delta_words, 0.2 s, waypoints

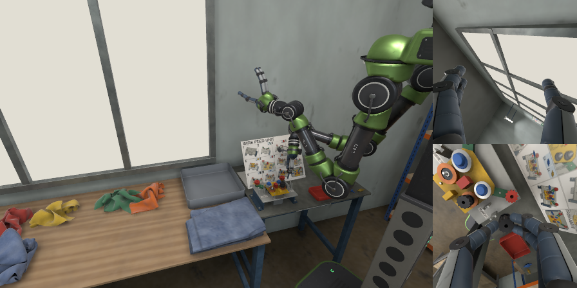R 418 743 1137, 0 100 2, 21 -2 98, 19, tips 0 -18 145, 12 17 146, -12 19 147. L 146 235 1066, -58 -62 53, -46 79 41, 126, tips 0 75 145, 12 -74 147, -12 -74 147. Base. Camera 924, 0 45 89, 100 1 0

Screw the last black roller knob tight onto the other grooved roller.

R left 62 up 12 near 53 ccw 15 close 15t500507497i500494498m500492497 L right 0i500500500m500500500
